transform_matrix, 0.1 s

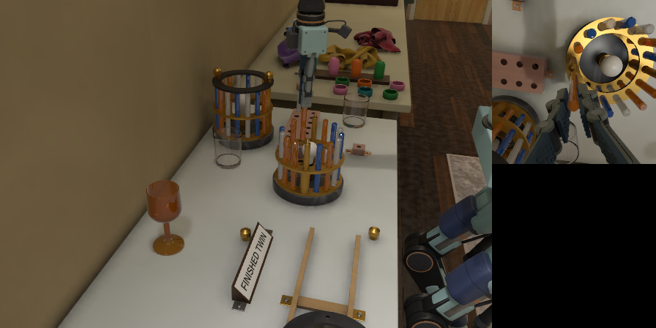R 522 23 217, 0 0 -100, -41 91 0, 12. Base. Camera 371 1114 669, 23 -83 -51, -96 -27 0
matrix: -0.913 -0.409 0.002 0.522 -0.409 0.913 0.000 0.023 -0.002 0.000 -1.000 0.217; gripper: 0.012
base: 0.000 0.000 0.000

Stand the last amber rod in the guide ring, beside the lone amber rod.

matrix: -0.913 -0.408 0.004 0.522 -0.408 0.913 0.000 0.023 -0.004 -0.001 -1.000 0.196; gripper: 0.000
